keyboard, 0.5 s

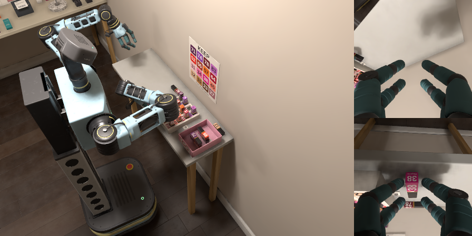R -189 1198 1073, 48 81 34, -58 0 82, 27, tips 19 -22 131, 19 21 131, -19 21 131, -19 -21 131. L -296 1041 1364, 47 88 -3, 7 0 100, 26, tips 19 21 131, 19 -21 131, -19 -21 131, -19 21 131. Base. Camera 1228, -3 78 62, 100 4 0

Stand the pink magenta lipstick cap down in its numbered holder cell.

R> f1 x11 thumb 0 5 0 index 0 -6 0 middle 0 -6 0 ring 0 6 0
